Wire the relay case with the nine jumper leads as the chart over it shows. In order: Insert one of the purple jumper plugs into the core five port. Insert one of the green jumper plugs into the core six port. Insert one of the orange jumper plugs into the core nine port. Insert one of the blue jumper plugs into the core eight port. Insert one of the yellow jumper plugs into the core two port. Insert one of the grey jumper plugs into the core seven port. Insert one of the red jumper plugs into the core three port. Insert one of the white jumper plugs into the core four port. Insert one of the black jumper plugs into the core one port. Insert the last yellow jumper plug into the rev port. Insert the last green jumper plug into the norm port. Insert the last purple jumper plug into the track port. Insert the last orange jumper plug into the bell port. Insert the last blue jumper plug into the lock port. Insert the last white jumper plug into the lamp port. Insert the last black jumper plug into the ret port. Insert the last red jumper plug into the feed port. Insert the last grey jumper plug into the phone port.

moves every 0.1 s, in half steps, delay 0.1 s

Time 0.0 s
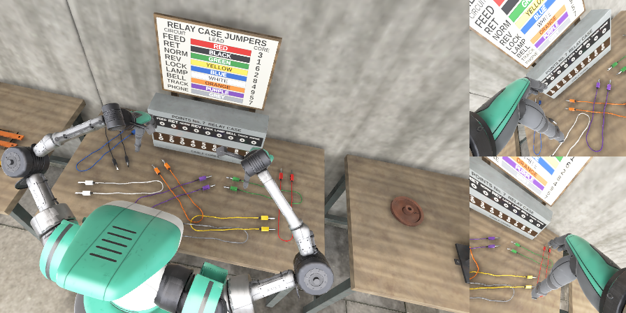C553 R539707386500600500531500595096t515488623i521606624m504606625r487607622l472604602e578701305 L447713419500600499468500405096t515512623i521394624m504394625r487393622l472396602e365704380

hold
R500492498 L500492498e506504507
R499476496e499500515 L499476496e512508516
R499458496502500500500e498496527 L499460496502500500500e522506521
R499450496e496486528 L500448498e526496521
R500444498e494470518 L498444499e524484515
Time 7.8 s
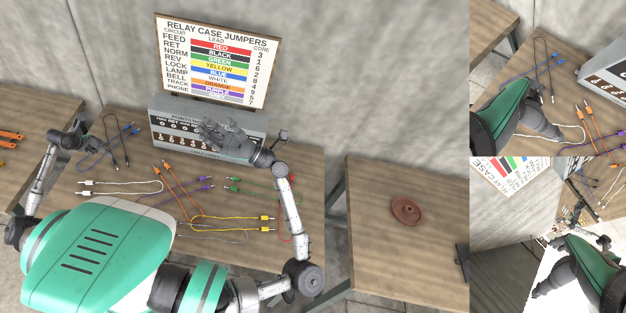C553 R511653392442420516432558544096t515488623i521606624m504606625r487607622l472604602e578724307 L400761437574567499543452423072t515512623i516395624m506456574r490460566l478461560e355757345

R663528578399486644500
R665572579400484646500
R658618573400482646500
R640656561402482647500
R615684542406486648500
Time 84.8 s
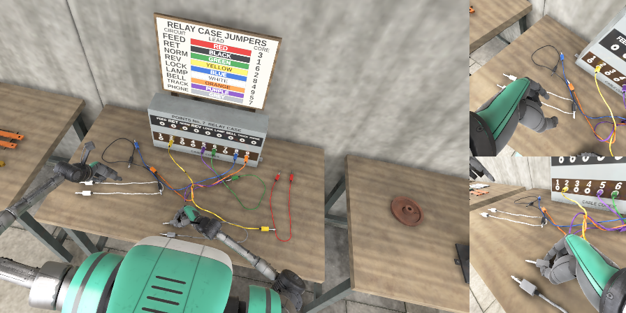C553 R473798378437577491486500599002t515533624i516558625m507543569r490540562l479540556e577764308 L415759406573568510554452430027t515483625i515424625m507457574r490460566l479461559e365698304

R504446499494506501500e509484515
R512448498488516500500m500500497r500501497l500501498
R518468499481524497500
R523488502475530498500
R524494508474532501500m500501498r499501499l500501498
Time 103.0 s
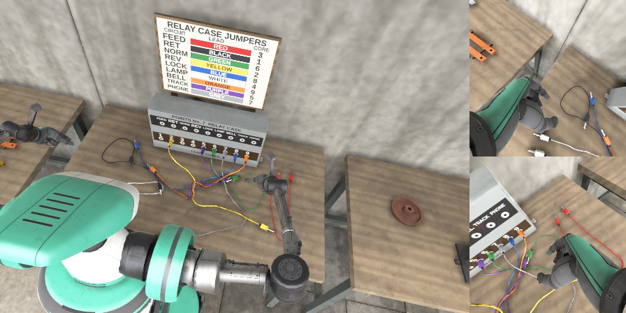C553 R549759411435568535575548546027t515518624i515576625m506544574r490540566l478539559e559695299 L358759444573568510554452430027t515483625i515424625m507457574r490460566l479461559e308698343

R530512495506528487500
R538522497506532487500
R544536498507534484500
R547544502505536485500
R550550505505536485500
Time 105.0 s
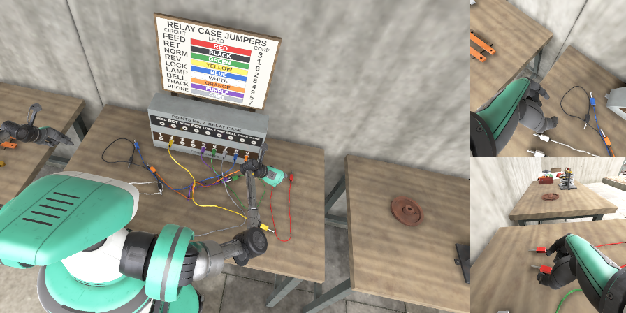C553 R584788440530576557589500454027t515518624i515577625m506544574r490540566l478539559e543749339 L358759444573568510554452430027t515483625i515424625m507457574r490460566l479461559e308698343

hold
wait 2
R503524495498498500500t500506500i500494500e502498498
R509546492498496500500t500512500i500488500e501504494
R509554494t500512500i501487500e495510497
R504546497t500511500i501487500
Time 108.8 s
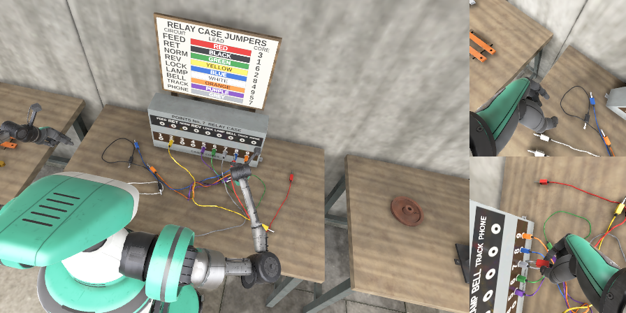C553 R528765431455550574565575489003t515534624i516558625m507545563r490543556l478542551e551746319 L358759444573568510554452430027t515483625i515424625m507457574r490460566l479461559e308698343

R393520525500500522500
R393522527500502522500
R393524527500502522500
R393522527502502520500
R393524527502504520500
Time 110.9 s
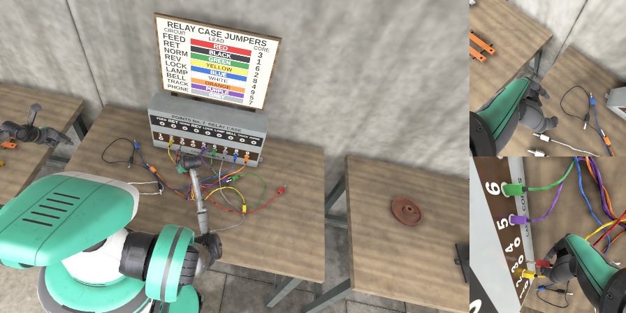C553 R469782454442528577529595487003t515534624i516558625m507545563r490543556l478542551e507772343 L358759444573568510554452430027t515483625i515424625m507457574r490460566l479461559e308698343

R505500530498502500500
R507498527
R505498526
R503498516
R501498508
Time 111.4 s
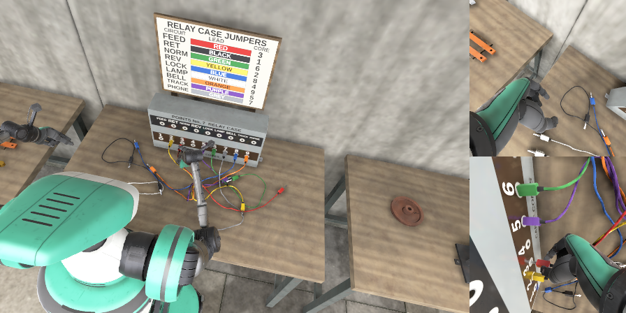C553 R470782461443528577528595486003t514534624i516558625m507545563r490543556l478542551e506769349 L358759444573568510554452430027t515483625i515424625m507457574r490460566l479461559e308698343

hold
hold
R501500506t503517494i503483494m500500501l500499501
R501500508t501508497i501493497m500501503r500498504l501498502
R501498506t501498500i500503500m500499506r500496506l501499505
R500498498t501494501i499507500m499498509r500498505l500498505
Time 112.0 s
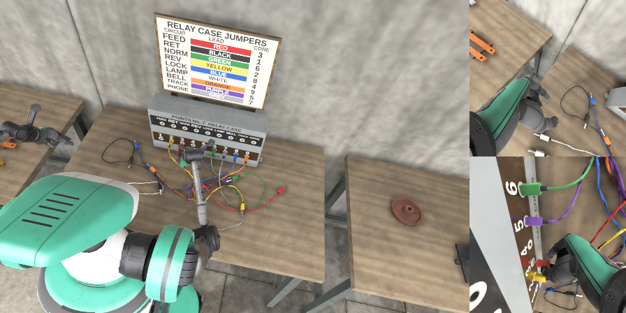C553 R470782462443528577528595486003t514534624i516559625m507545564r490543557l478541552e505769349 L358759444573568510554452430027t515483625i515424625m507457574r490460566l479461559e308698343

R499494474t502493501i499507500l500499504
R500490453m500500505r500500502
R499482462t500498500i500501500m500500502r500500502l501500502
R496476487r500500503
R495482507t500501500m500500501r500500503l500500502e504492511
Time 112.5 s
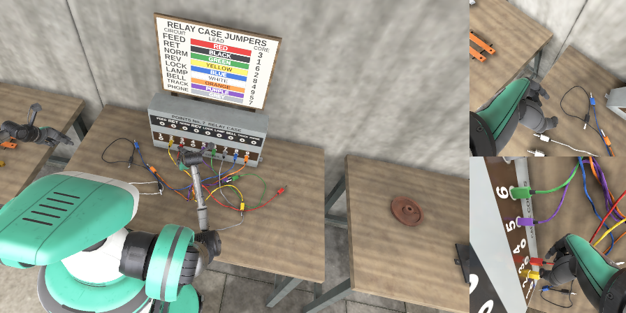C553 R470780456443528577528595486012t515527624i515566625m506544573r490540563l478539557e507771345 L358759444573568510554452430027t515483625i515424625m507457574r490460566l479461559e308698343

R499490516r500500504
R502496522r500500502
R502494524
R504492532r500500499
R502492536i501497500
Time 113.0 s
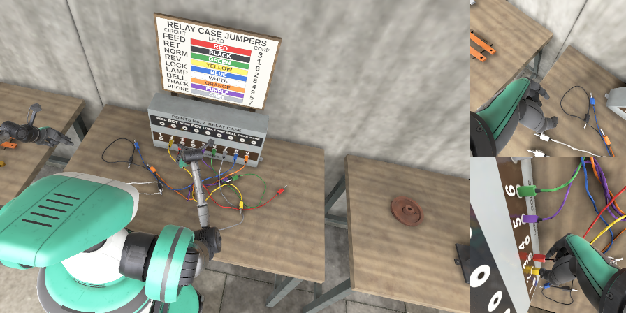C553 R470777458443529577528595485012t515528624i515568625m507544574r490540567l478539559e507769348 L358759444573568510554452430027t515483625i515424625m507457574r490460566l479461559e308698343

Ri501495500
R502496520
Ri501492499
hold
R501498516t500497500i502494499
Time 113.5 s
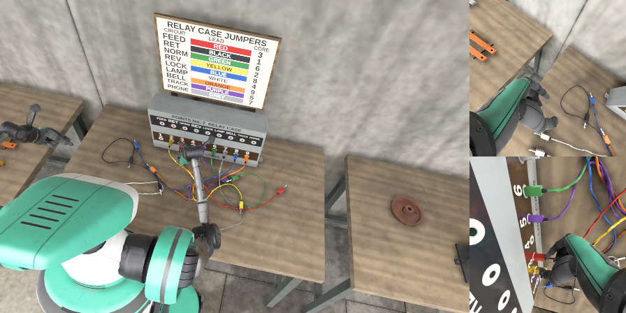C553 R470777460443530576528595484013t515528624i514570626m507544574r490540566l478539559e506767351 L358759443573568510554453430027t515483625i515424625m507457574r490460566l479461559e308698343

R506500497504500499500t500491500i502500499
R510496474502500500500t500489500i502504499
R518474452500500500500t500492500i501505499
R522446441500498500500i499506500
R507428446499492496500i499504500e527494493
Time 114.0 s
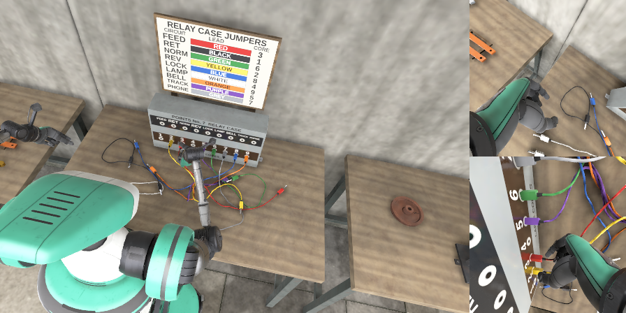C553 R472775456443530576529595484024t515519625i516572625m506544574r490540566l478539559e508770347 L358760445573568510554452431027t515483625i515424625m507457574r490460566l479461559e308698343

R484430458498484490500
R463458474500476486500
R452494484499470482500
R447516485498466480500
R447516485500464478500
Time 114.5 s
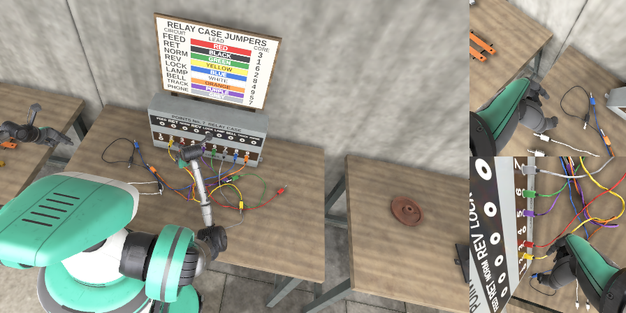C553 R467763446435536567539591489027t515517624i515576625m506544574r490540566l478539559e512767349 L358759444573568510554452430027t515483625i515424625m507457574r490460566l479461559e308698343

R449516485500464480500
R449516487502466479500
R447518487504466479500
R445518486506466479500
R445516486507466481500
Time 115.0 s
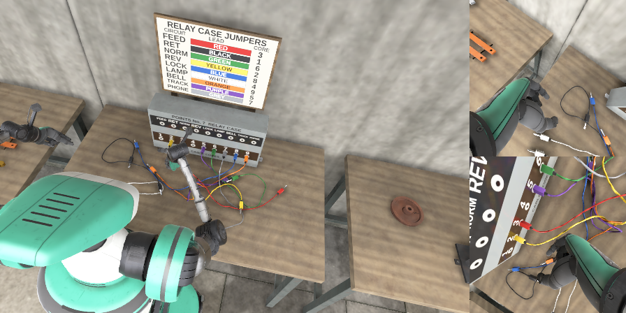C553 R454768442426549546557582505027t515517624i515576625m506544574r490540566l478539559e510765353 L358759444573568510554452430027t515483625i515424625m507457574r490460566l479461559e308698343

R445516486507466481500
R447516485509466482500e495488515
R447516485509466482500
R447518485511466482500
R445518486511466482500
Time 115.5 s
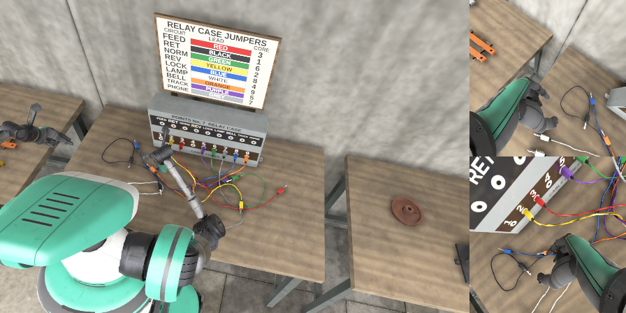C553 R439773437424559527565570529027t515517624i515576625m506544574r490540566l478539559e508763356 L358759444573568510554452430027t515483625i515424625m507457574r490460566l479461559e308698343

R443518486513466483500
R443516486514466485500
R444516484514466485500
R444516484516466487500
R444516484518466487500
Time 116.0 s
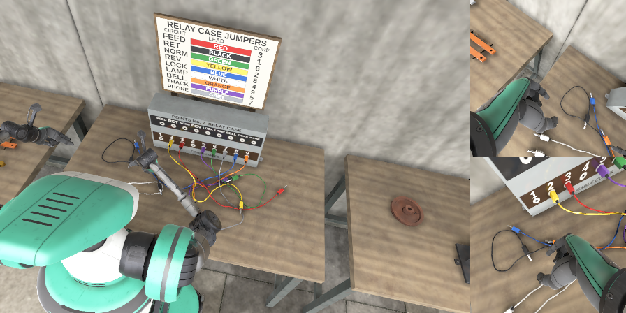C553 R425778433428568511561556556027t515517624i515576625m506544574r490540566l478539559e504761359 L358759444573568510554452430027t515483625i515424625m507457574r490460566l479461559e308698343

R442514482518466489500e488494510
R440510482519468491500e488492512
R440510482519468491500
R440506482521468492500
R438504481521466494500
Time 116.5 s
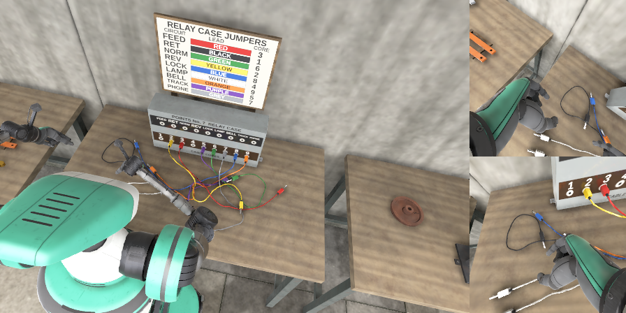C553 R410782428433574502546539580027t515517624i515576625m506544574r490540566l478539559e500760362 L358759444573568510554452430027t515483625i515424625m507457574r490460566l479461559e308698343

R435502479521466494500
R433498479522468496500
R431494480522468498500
R431492480524468500500e479492510
R431490478525468502500e479490510
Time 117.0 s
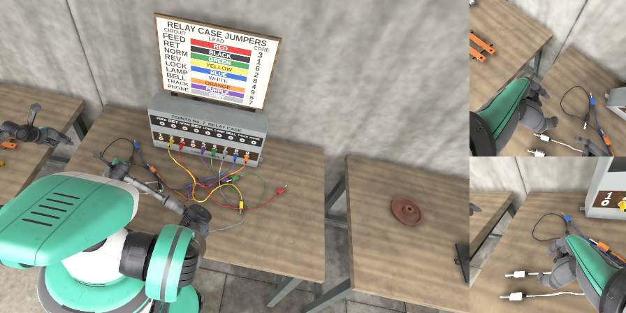C553 R393783423437577498521520596027t515517624i515576625m506544574r490540566l478539559e494759363 L358759444573568510554452430027t515483625i515424625m507457574r490460566l479461559e308698343

R433494479523470502500e479494508
R440508480519472503500e480500502
R452526484517478503500e483506495
R474530490511488502500
R491526496
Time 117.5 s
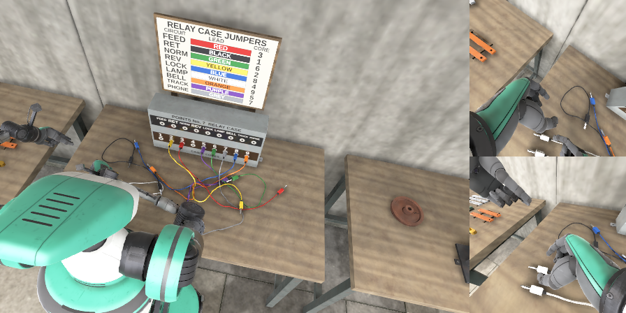C553 R377784418436577496496502600027t515517624i515576625m506544574r490540566l478539559e489758365 L358759444573568510554452430027t515483625i515424625m507457574r490460566l479461559e308698343

R500516500500500502500
hold
hold
hold
hold
R499520504500498500500t500507500i500495500e501492508
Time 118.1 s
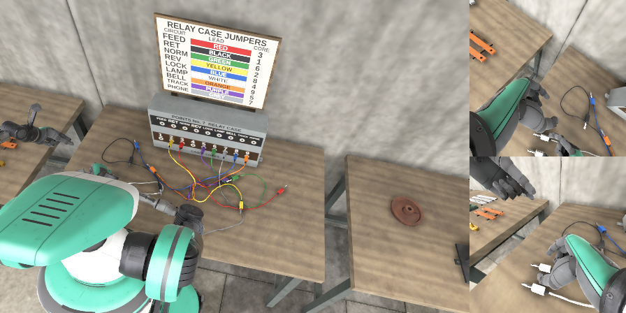C553 R376788418436576496494500600027t515517624i515576625m506544574r490540566l478539559e488759363 L358759444573568510554452430027t515483625i515424625m507457574r490460566l479461559e308698343

R499542508t500512500i500489500e502488512
R501550508t500513500i500489500e499492508
R501542504t500512500i500489500e499496504
R500524500t500501500i500498500
Rt501507498i501492498m500500498r500501498l501500499
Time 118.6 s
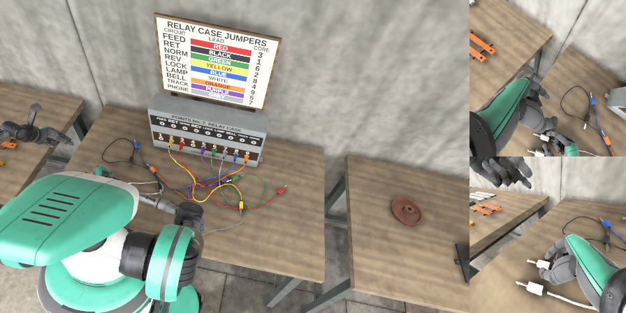C553 R376796419436577496493500600009t515531625i515565625m507544574r490540566l478539559e489758365 L358759444573568510554452430027t515483625i515424625m507457574r490460566l479461559e308698343

Rt500503500i500496500m499500500r500501500l501500500
hold
Rt500502499i500498499
Rt501510496i502491496m500500497r500500497l500500498
Rt502517493i503484493
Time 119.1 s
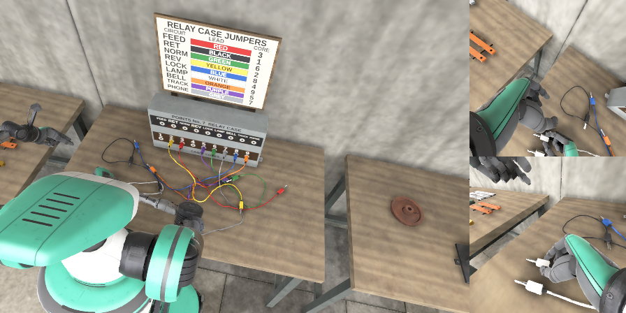C553 R376797419436576496493500600004t515533625i515561625m506544574r490541566l479539559e489758365 L358759444573568510554452430027t515483625i515424625m507457574r490460566l479461559e308698343

R500500500l500500497
Rt501517494i502484494m500500497r500500497l501500498
Rm500500497l501501498
Rm500500497r500500497l501501498
Rt502517494m500500497r500500497l500500498
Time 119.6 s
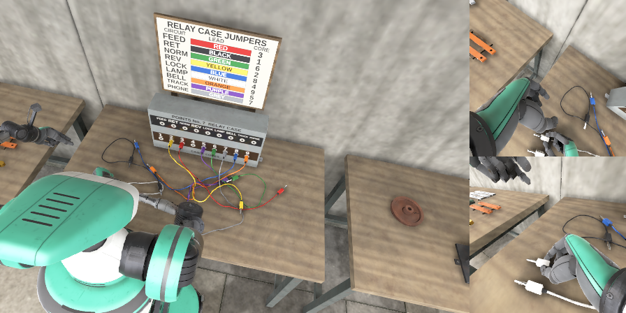C553 R376797419436577496493500600002t515535623i516559624m506544570r490541562l479540556e489758365 L358759444573568510554452430027t515483625i515424625m507457574r490460566l479461559e308698343

R500494500
R502470502498502498500m500500497r500501497l500500498
R509444503496504499500
R525438506488512500500m500500497l500501498
R542446509480522502500r500501498e524484512
